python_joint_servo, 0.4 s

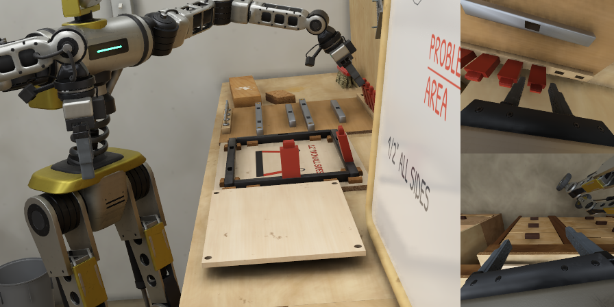R joints 97 73 -85 121 98 -99 -2, 359 -301 158, 0 0 -100, -77 64 1, 110. L joints 59 103 -74 78 91 -46 17, 348 719 98, 42 32 -85, -60 80 0, 48. Torso joints 474. Base. Camera 1305 -1032 492, -62 73 -28, 78 62 -10
right.servo_j([1.690, 1.272, -1.492, 2.103, 1.706, -1.720, -0.030])
right.gripper.move(0.110)
left.servo_j([1.026, 1.793, -1.291, 1.363, 1.580, -0.809, 0.293])
left.gripper.move(0.048)
torso.move(0.474)
base.move(0.000, 0.000, 0.000)

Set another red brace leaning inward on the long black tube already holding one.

left.servo_j([1.016, 1.747, -1.309, 1.307, 1.588, -0.780, 0.276])
